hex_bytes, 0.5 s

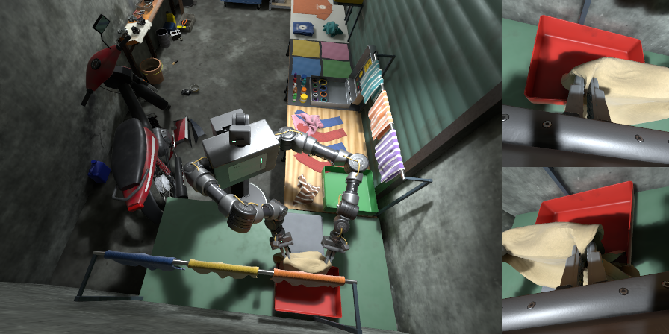R 208 1269 175, 34 59 -73, -94 27 -22, 7. L 413 1268 157, -24 63 -74, -97 -11 23, 7. Base. Camera 2278, 2 88 48, 100 -2 0

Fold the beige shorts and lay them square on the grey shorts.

5E674364D833762841F605E08506278047EE7FDEE4800800800
